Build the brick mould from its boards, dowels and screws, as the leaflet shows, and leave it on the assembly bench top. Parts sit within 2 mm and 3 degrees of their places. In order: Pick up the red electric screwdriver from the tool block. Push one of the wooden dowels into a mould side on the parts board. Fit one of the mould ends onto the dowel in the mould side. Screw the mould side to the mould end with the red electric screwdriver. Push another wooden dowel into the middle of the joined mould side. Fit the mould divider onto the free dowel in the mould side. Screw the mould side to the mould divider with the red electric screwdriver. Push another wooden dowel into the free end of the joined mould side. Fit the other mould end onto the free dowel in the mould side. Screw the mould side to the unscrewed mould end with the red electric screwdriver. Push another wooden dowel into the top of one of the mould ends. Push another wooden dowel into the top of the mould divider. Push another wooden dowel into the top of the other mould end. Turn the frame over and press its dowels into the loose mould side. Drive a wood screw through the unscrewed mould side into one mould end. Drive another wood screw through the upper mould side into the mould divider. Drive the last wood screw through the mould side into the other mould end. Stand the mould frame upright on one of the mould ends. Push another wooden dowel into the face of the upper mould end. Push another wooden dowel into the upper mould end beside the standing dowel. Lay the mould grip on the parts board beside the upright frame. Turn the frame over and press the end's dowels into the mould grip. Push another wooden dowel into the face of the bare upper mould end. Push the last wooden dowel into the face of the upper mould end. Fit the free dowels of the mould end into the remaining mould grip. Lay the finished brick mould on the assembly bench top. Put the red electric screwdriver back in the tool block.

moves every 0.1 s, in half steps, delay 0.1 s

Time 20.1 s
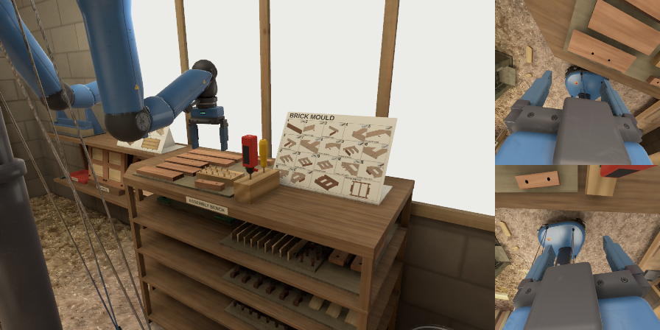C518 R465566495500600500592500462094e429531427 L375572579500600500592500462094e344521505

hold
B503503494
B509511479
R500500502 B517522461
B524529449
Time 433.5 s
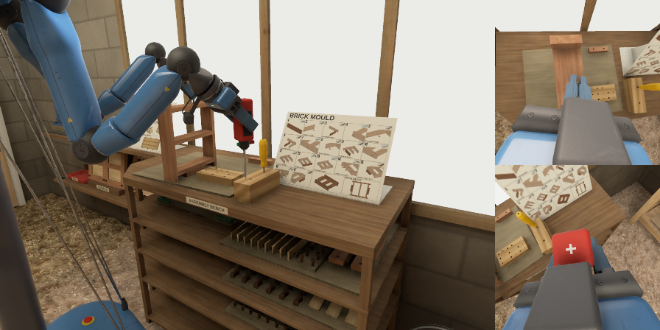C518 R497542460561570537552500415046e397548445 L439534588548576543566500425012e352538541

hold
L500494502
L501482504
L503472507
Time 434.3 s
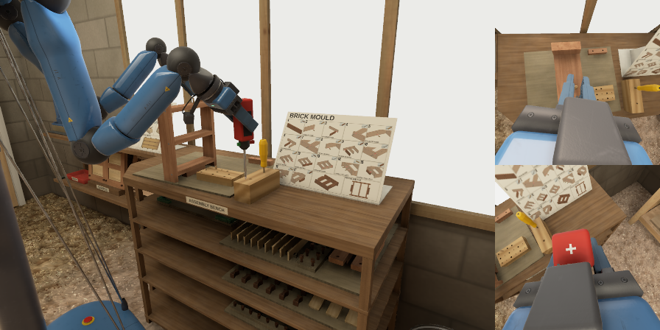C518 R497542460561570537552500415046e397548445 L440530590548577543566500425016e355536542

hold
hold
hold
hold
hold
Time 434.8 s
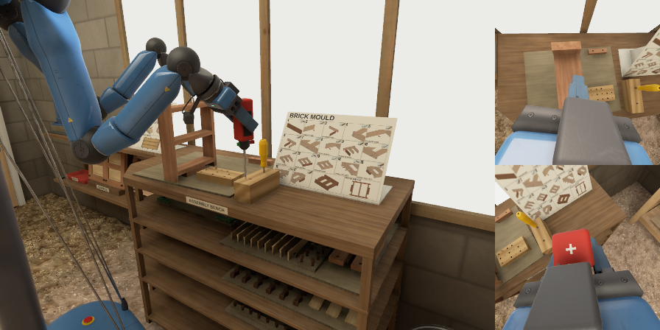C518 R497542460561570537552500415046e397548445 L440530590548577543566500425000e354536542

L498500500
L498508500
L498518500
L500522500
L500528500
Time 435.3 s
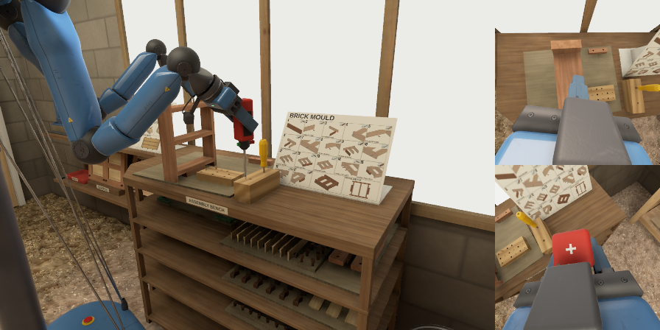C518 R497542459561570537552500415046e397548445 L440532589549576543566500425000e353537542

L500534502
L500538502
L500536502
hold
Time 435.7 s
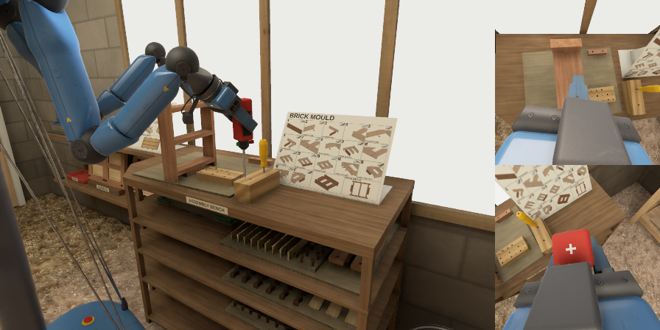C518 R496542459561570537552500415046e397548445 L440533589550574544566500425000e352538541

hold
R503496533 L500508502
R505492562500502500500 L504486501496498507519
R506488585 L531474497500490502500
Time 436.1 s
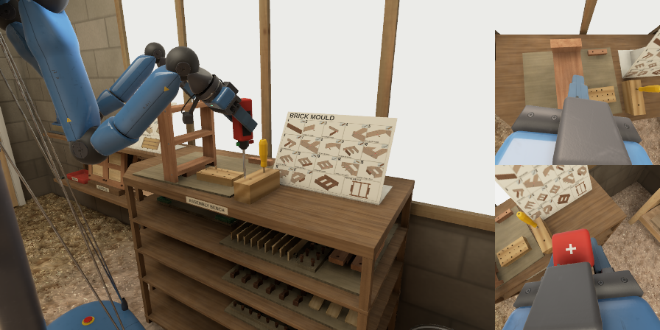C518 R497542464561570537552500414046e397548446 L440533589549576543566500425000e353537542

R503484597500502500500 L555478490502482498500
R501484598500504500500 L567512476507476497500
R501484598 L569548466509474496500
R503486601500502500500 L561572462510478492500
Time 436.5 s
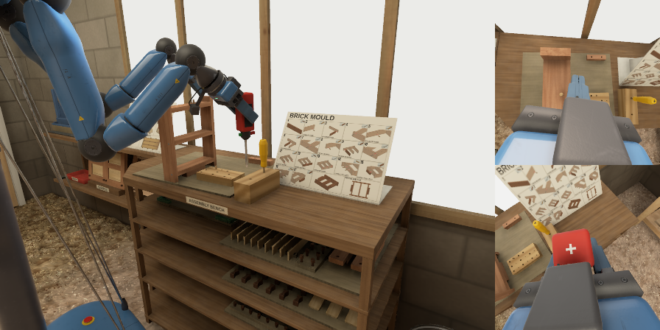C518 R498539485562570535549500413046e401548451 L452533586542574552577502436015e363532538

R503486599500502498500 L548584466510482492500
R501488588502502498500 L533596472508488492500
R501488570502502500500 L520602476508492492500
R500492537 L507606475508496493500
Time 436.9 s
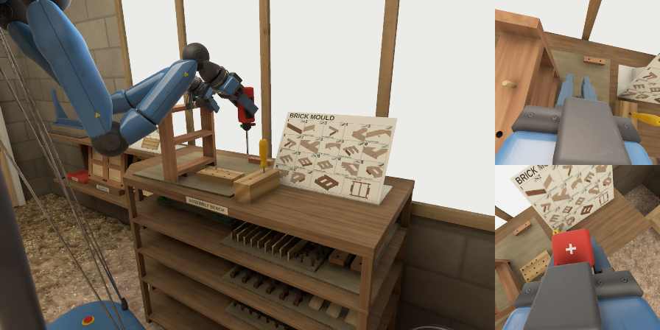C518 R499537505563570534548500412046e406546458 L462552579539568562584502446019e362533532

R498496510 L500606473505500495500
L492604472505502495500
L488604471
L487600475503502497500
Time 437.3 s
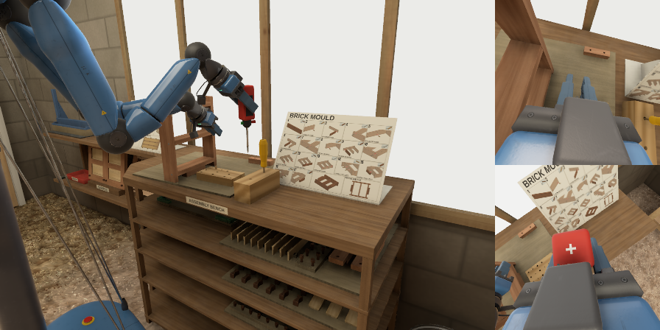C518 R499537508563570534547500412046e407546459 L462576574541563566585501447019e358536529

L488594479503502497500
L491580484
L495560493500502498500
L497534497
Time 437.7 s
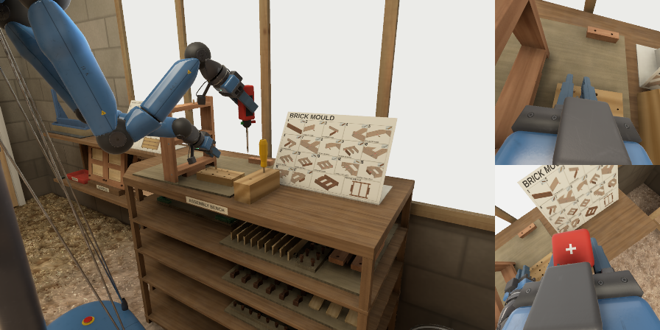C518 R499537508563570534547500412046e407546458 L460595570542561567584501446019e359536528

hold
hold
hold
L500500500
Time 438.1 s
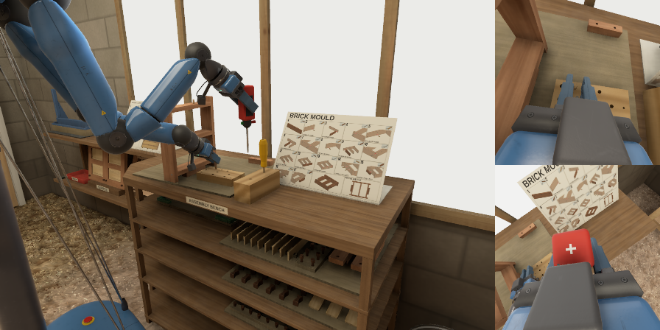C518 R499537508563570534548500412046e407546458 L460598570543561566584500445019e359535528

L500500500
hold
hold
hold
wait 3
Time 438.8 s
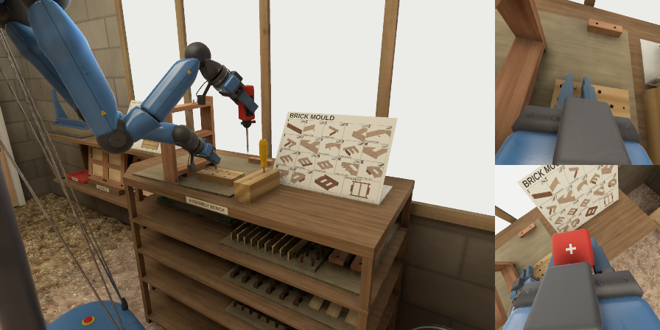C518 R499537508563570534548500412046e407546458 L460598570543561566584500445019e359535528

L498512500498500500500
L498522502
L498524502
L498520500
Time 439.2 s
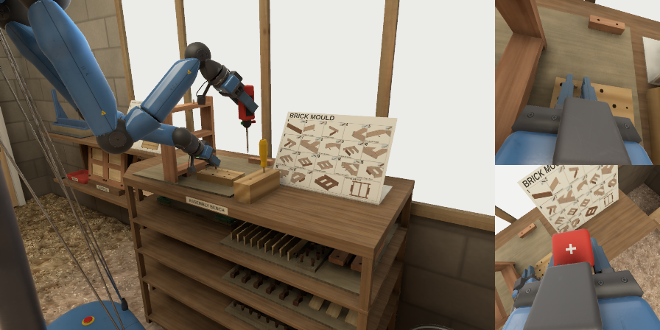C518 R499537508563570534548500412046e407546458 L460602570543562566584500445019e361534528

L498512500
L500502500
hold
L498498500500500500481
hold
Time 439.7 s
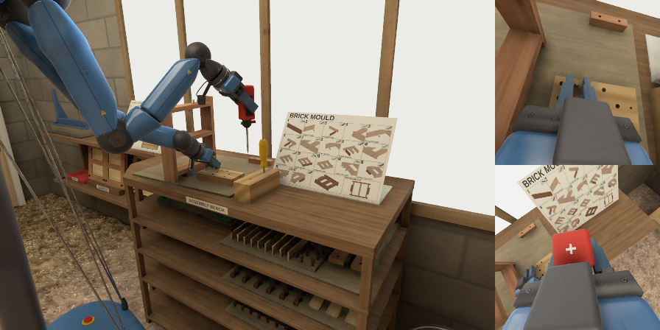C518 R499537508563570534548500412046e407546458 L460603570543562566584500445019e362534528

hold
L500500500
hold
hold
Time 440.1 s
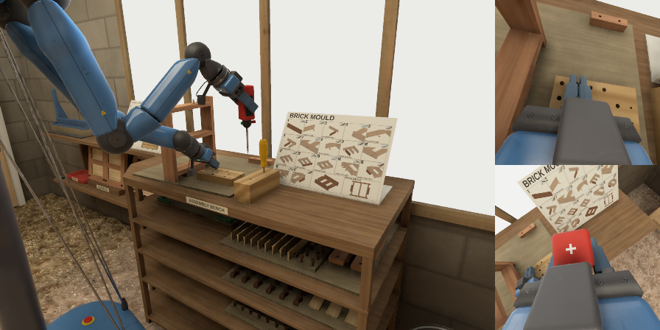C518 R499537508563570534548500412046e407546458 L460603570543562566584500445006e362534528

hold
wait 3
R486512489 L500482500
R471526475500502500500 L500464500
R459536464500504500500 L498448500
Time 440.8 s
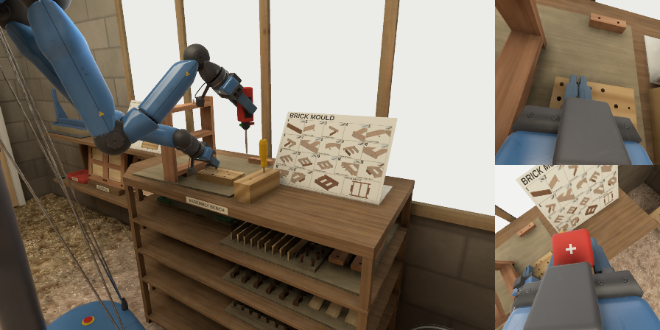C518 R496540506563570534547500412046e402547456 L460600570543562566584500445006e360535528

R454538459500504498500 L498436502
R457538462500504500500 L498418502
R466532470500504500500 L499402504
R481518484 L501392506
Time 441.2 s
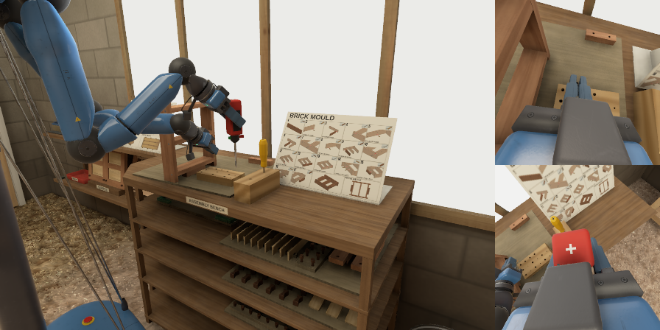C518 R487548498564570532544500410046e388549448 L460582570543562565584499445006e355538528

L500388508
R500498500 L501386506
L501386506
L499386506
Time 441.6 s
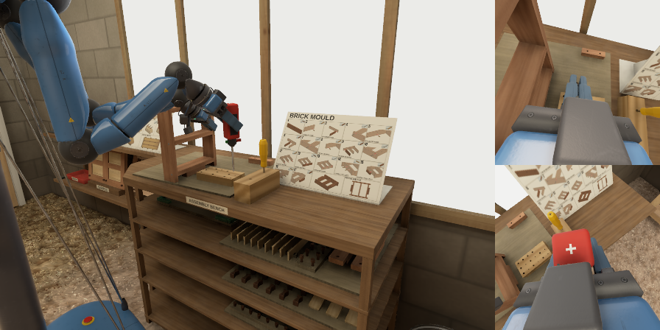C518 R487549497564570532544500410046e387549448 L460557571543562565584499445006e356537528

L491388504
L470396506
L446408511
L419430513
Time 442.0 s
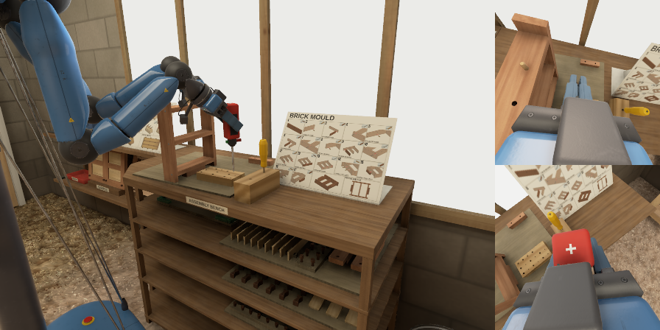C518 R487549497564570532544500410046e387549448 L454534573544562565583499445006e358536529

L402452516
L400468515
L412480511
L441508508
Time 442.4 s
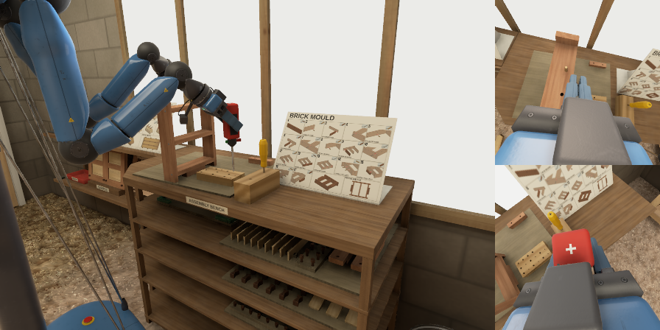C518 R486549497564570532544500410046e387549448 L433526575544562565583499445006e347542530

L472532504
L492528500
hold
L500502500
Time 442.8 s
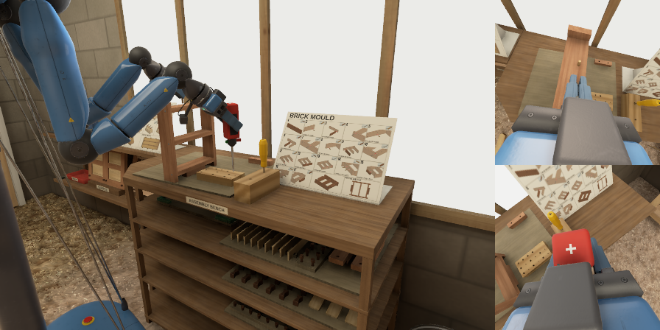C518 R487549497564570532544500410046e387549448 L430531576543562566584500445006e342544529

hold
hold
L498502498
L498506498
L499506496
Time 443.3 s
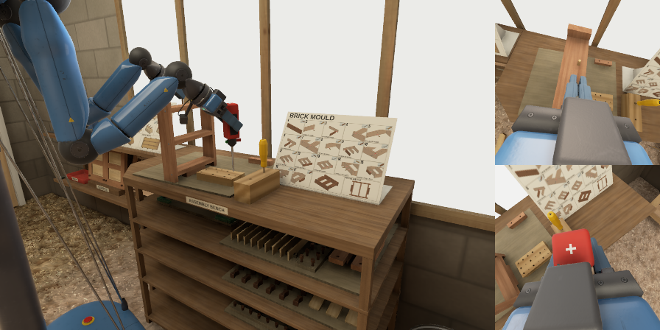C518 R487549497564570532544500410046e387549448 L430532576543562566584500445006e342544529

L499506496
L498508498
L498510500
L498512500
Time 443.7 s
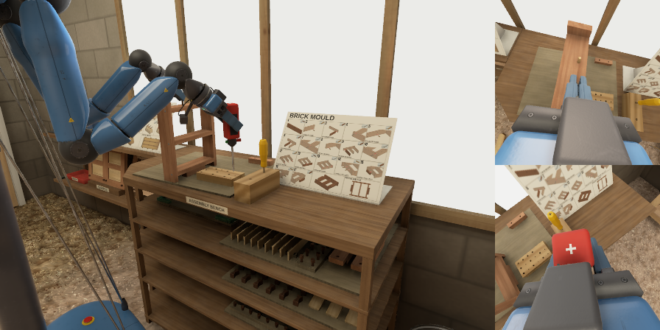C518 R487549497564570532544500410046e387549448 L430533575543562566584500445006e340544529

L498512500
hold
L500510500
hold
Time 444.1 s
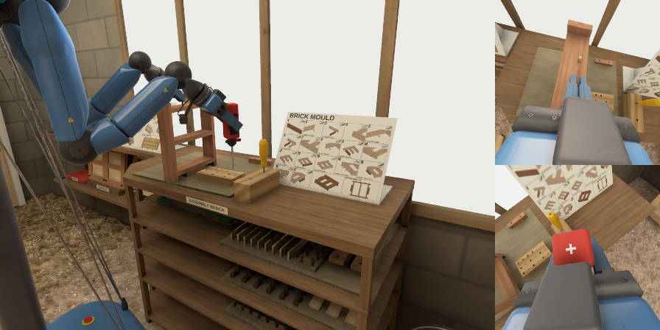C518 R486549497564570532544500410046e387549448 L430534575544561566584499445006e340544529

hold
L498504500
L498502500498500502510
hold
hold
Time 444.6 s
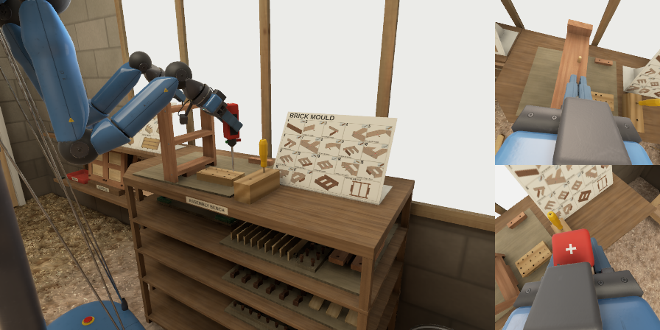C518 R487549497564570532544500410046e387549448 L430534575543561566584499445006e340544529

hold
hold
hold
L500496502
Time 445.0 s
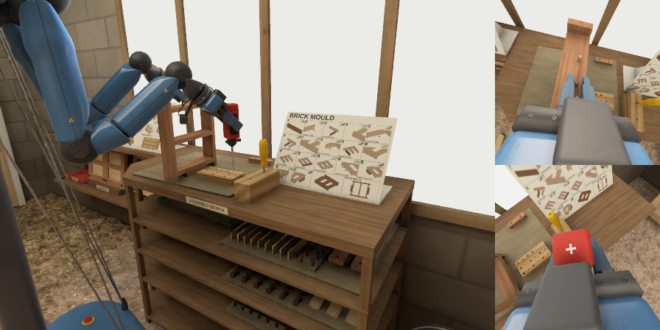C518 R487549497564570532544500410046e387549448 L430534575543562566584500445016e340544529

L501484504
L501472506
L499478504
L500492502
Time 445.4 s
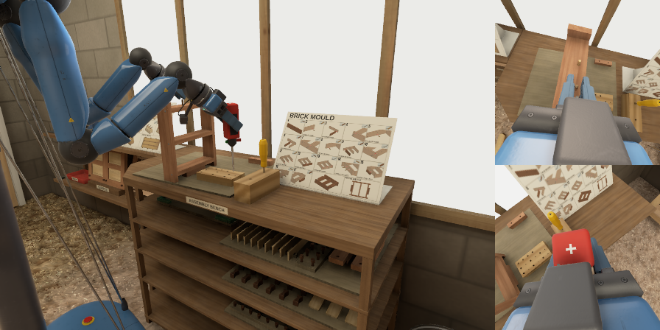C518 R487549497564570532544500410046e387549448 L430530576543562566584499445016e343543530

hold
L498500500500500500484
hold
hold
L500498500
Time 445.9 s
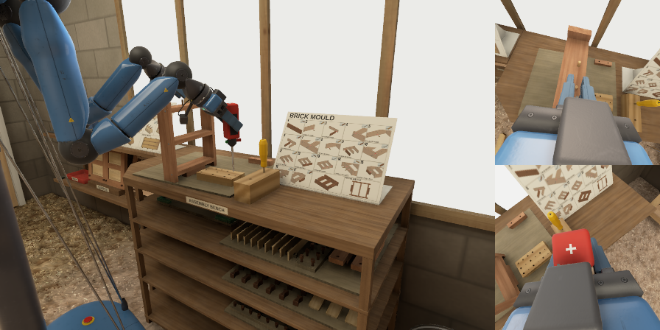C518 R487549497564570532544500410046e387549448 L430530576543562566584499445002e343543530

L500500500
L500512500
L498526500
L498532500
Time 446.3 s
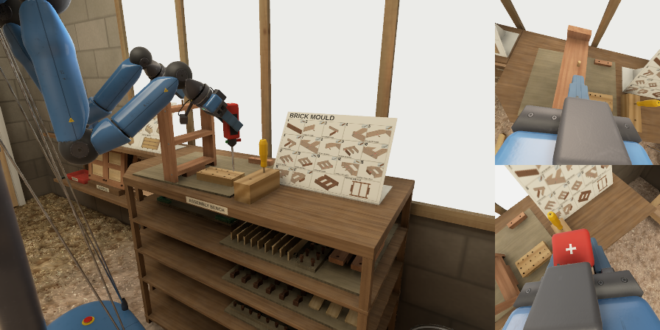C518 R487549497564570532544500410046e387549448 L430531576543561566584499445000e341544529

L500540500
L500536500
L500534502
hold
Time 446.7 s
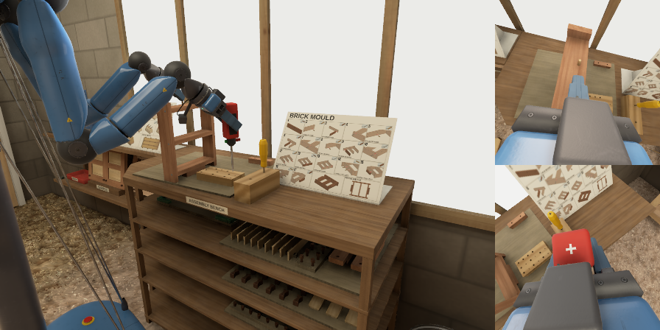C518 R486549497564570532544500410046e387549448 L430533576545559567584498445000e339544529

hold
hold
hold
R488514489498510502500
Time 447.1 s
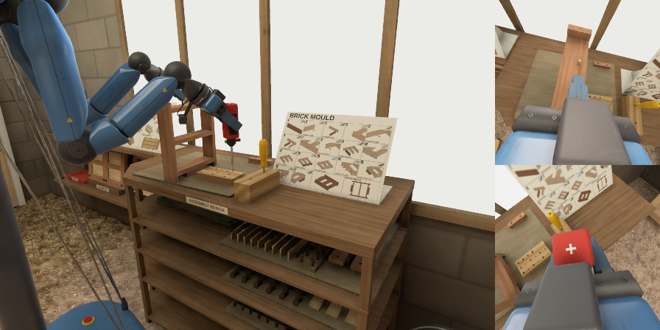C518 R486549497564570532544500410046e387549448 L430533576545558567584498445000e339545529

R471530471497520503500
R458542458500528502500
R451548451500532502500
R446552447500536502500
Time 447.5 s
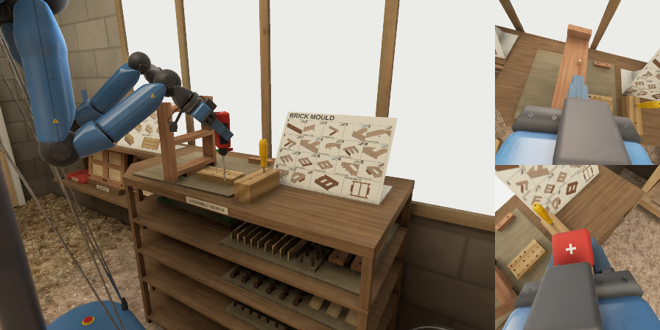C518 R477558487568571518526500403046e374548441 L430533576545558567584498445000e339545529

R446552447500536502500 L500532502
R448554446498536500500 L500518502
R448552448498534498500 L502502502
R454542455498530498500 L502486502
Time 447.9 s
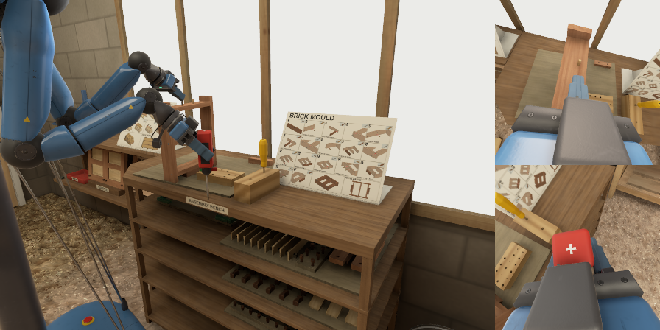C518 R465569475571571499499500400046e361545429 L430533576544561566584499445000e341544529

R465532464500524498500 L500472500
R478518479 L498478500
R490504492500504500500
L498498500
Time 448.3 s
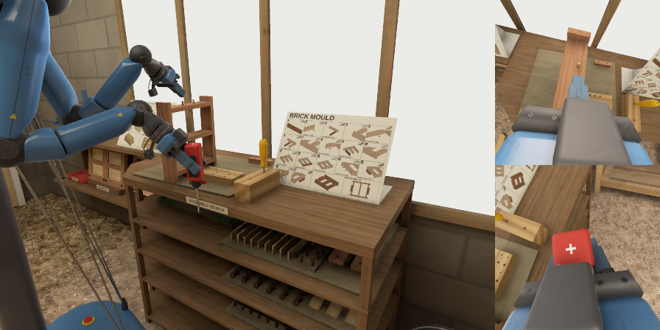C518 R460574470571570491488500401046e358542424 L430529576543562566584500445000e343543530

hold
hold
hold
R500500500
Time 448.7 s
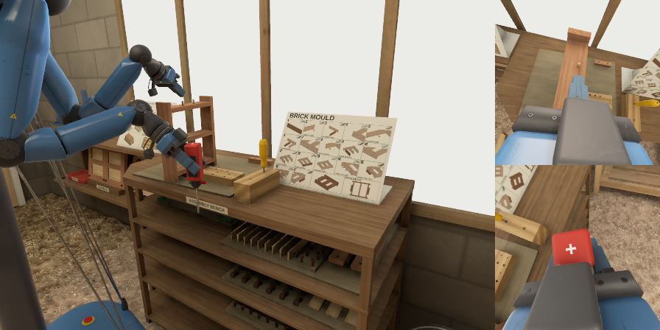C518 R461574470571570491488500401046e358542424 L430529576543562566584499445000e343543530

R500500502
hold
hold
hold
B501497499
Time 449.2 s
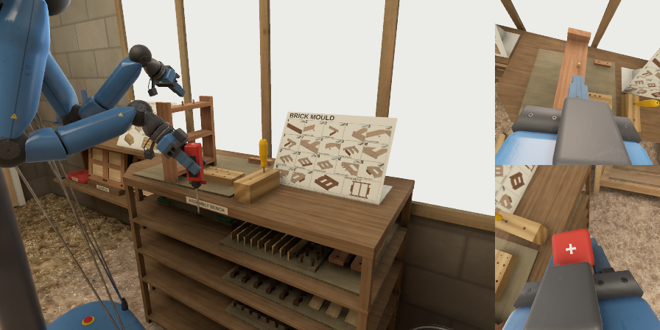C518 R461574471571570491488500401046e359542424 L430529576543562566584499445000e343543530

B506488494
B511474488
B516461483
R514506493 B520452479
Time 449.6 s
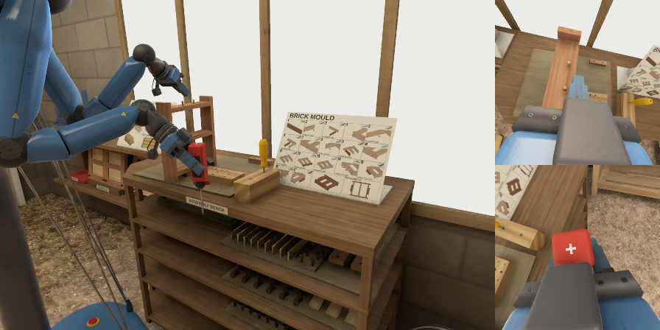C518 R469573463571569488484499401046e367542419 L441529570546562564582499443000e355543525

B523447476
B523446475
B521449477
B518456480
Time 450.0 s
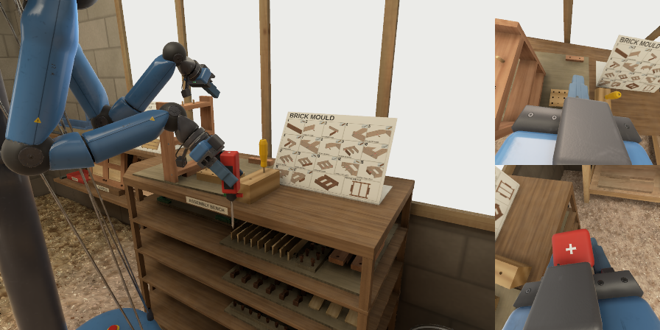C518 R493575441569570484477500403046e386543406 L474529549550562561578500437000e382543512

B514466484
B509478489
B504490495
B504493496
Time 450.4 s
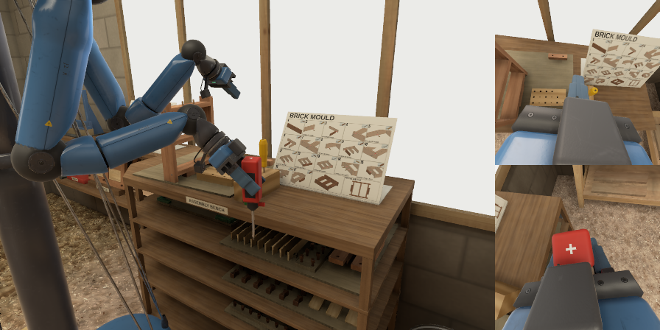C518 R503575430569570481474500403046e394543399 L488529538552562559575500434000e394543505

B510485492
B517472486
B524460481
B528451477
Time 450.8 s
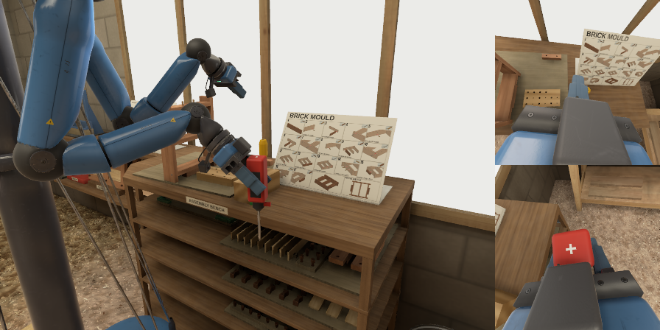C518 R510573422569569478470499405046e403542393 L499528531555562556573498431000e407543500

B530448475
B530449475
B527455478
B521464482
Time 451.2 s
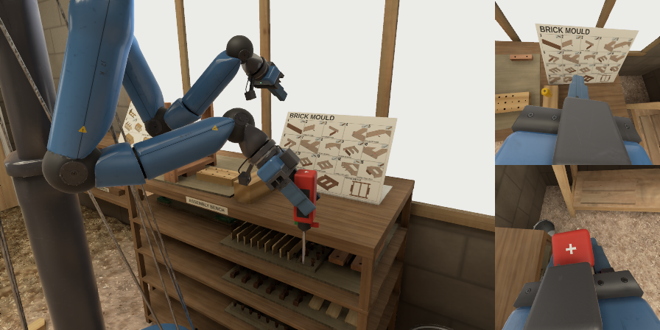C518 R534575398566571474463500407046e423543380 L532529508558562553567500426000e435543486

B515474486
B509486492
B504494497
B506492495
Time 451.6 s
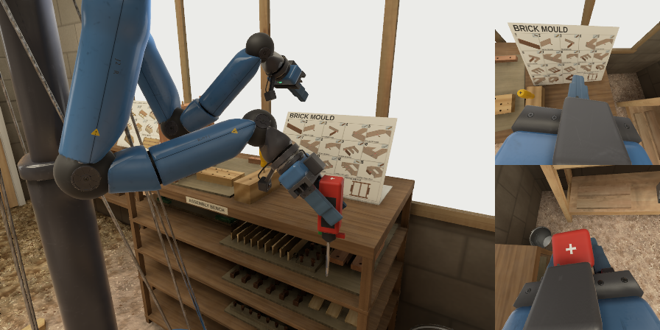C518 R541575390565570472460500408046e429543375 L541529500559562551565500424000e444543480

B514482490
B524472485
B530463481
B533458478
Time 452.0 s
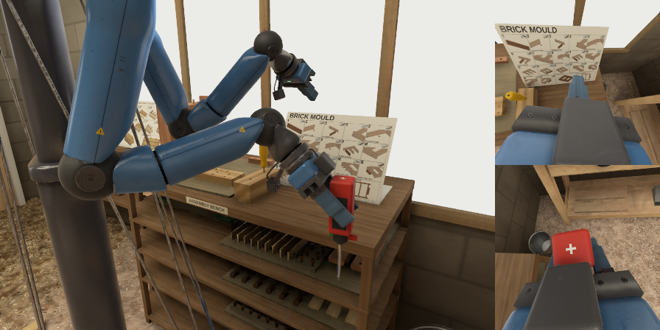C518 R549573381565569468457500410046e439542369 L554528491562562548562499421000e458543474

B535456477
B534457477
B530461479
B524469482
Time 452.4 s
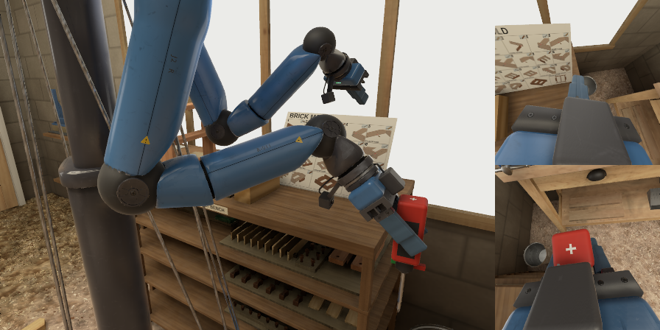C518 R570575360562570465450500413046e457543357 L582529469565562544556500417000e483543460

B518477487
B511486492
hold
hold
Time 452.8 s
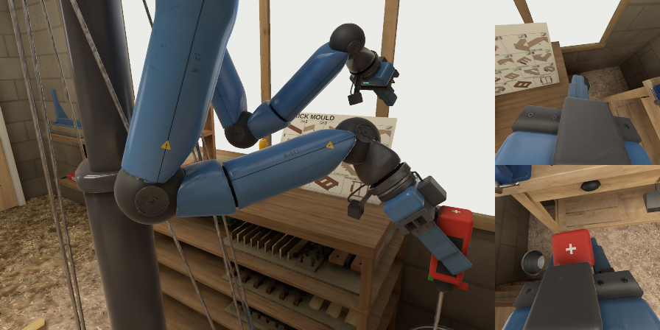C518 R576575351561570463448500415046e463543352 L591529460566562542554500416000e492543454

hold
hold
hold
hold
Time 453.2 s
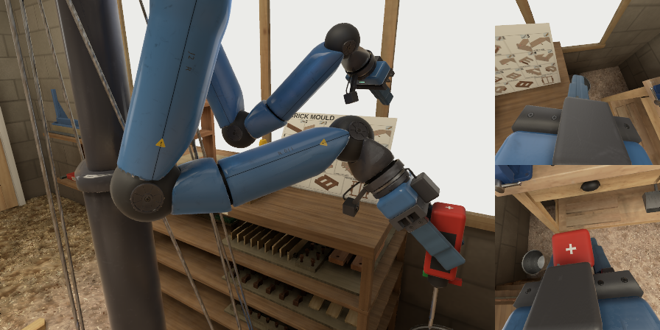C518 R574574353561570463448500415046e462542352 L589529462566562542554499416000e491543455

hold
hold
hold
R495496503
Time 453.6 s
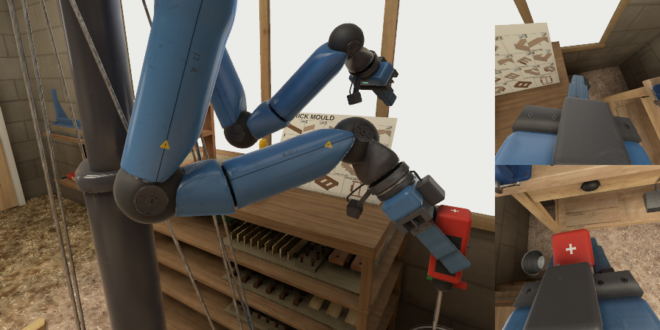C518 R575574352561570463448500415046e463543352 L590529461566562542554500416000e492543455

L490500508502498502540
L469506528507492508540
L446512550512486513540
R500498500 L424518569514482519540
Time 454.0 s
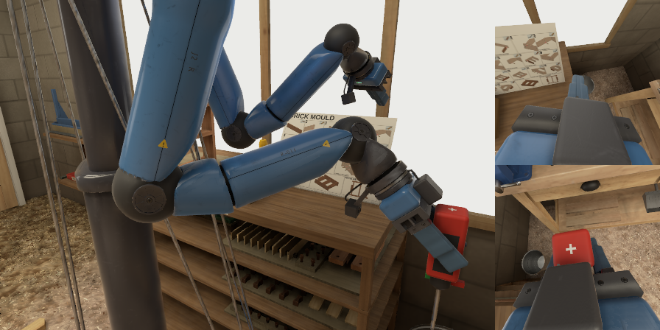C518 R575574352561570463448500414046e462542352 L584530467560563549559506419000e489544456

L411518581516480522540
L406518584516478522540
L406518584515476524500
L406518584515476524500
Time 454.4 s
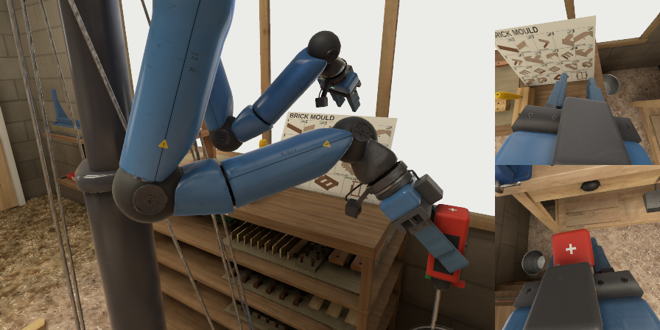C518 R575574353561570463448500414046e462543352 L563534485540565564568526431050e480547460

L408516582517478524500
L406516582517478526500
L404516582515476526500
L404516582515476526500
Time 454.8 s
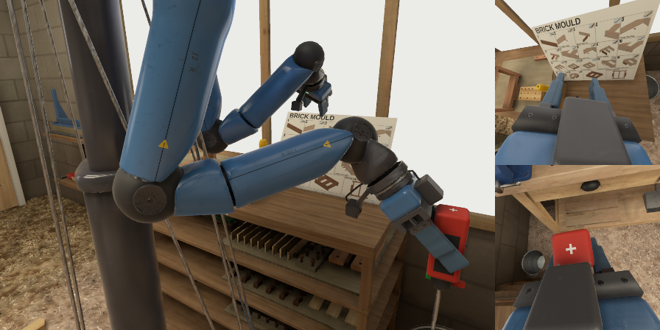C518 R575574352561570463448500414046e462543352 L543538503517563576571546447050e469549463

L406516582515478526500
L404516582513478525500
L405516580513476525500
L405514578513476525500
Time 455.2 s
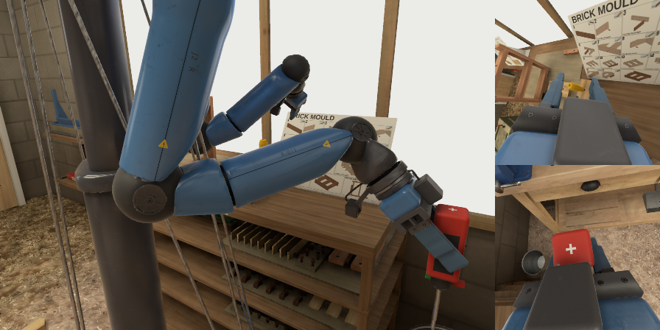C518 R575574353561570463448500414046e462542352 L522542520492556583568563464050e458549464

L407514578513476525500
L407514578513476525500
L405514578512476527500
L405514578511476527500
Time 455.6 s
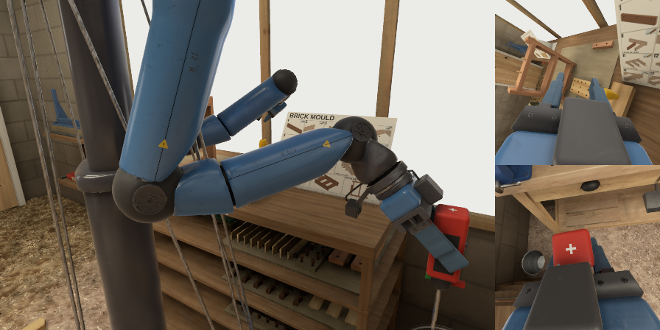C518 R575574352561570463448500414046e462542352 L502545537467544583559578482050e452549461

L408516576509476524500
L408520574509478524500
L410524575509478524500
L411528573509476524500
